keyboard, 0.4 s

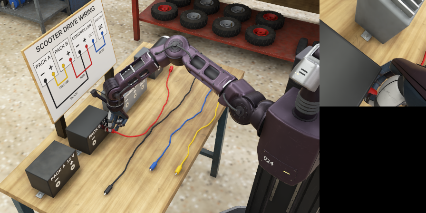R -192 1028 972, -32 82 -47, 43 57 70, 9, tips 11 30 103, 21 51 105, 6 52 104, -9 36 47, -19 35 43. Base. Camera 1072, 0 68 73, 100 0 0

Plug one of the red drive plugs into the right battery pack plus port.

> a4 w2 x9 thumb 0 1 -1 index 0 -1 -1 ring 0 1 0
